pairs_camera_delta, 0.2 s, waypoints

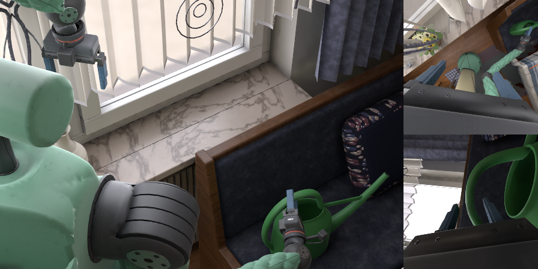R 288 205 1999, 3 -79 62, 31 59 74, 56. L -283 -127 1435, 0 67 74, 98 15 -13, 110. Camera 1851, -2 -71 -71

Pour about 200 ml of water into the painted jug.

R: position x=+1 y=-16 z=+12 rotation rx=+0.3 ry=+0.2 rz=+0.5 grip=-6 | L: position x=+0 y=+0 z=+0
